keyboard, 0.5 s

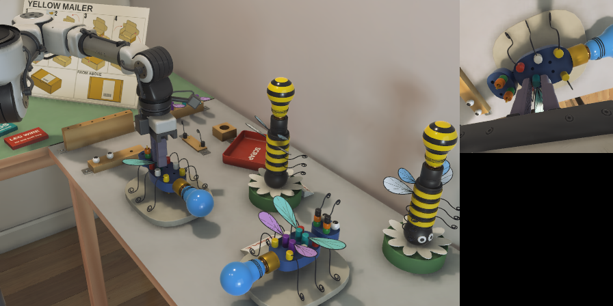R -156 628 1033, 0 100 -1, 48 0 -88, 17. Base. Camera 1493, 0 51 86, 100 0 0

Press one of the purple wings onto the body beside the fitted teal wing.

> a2 r51 w59 q14 l1 z5
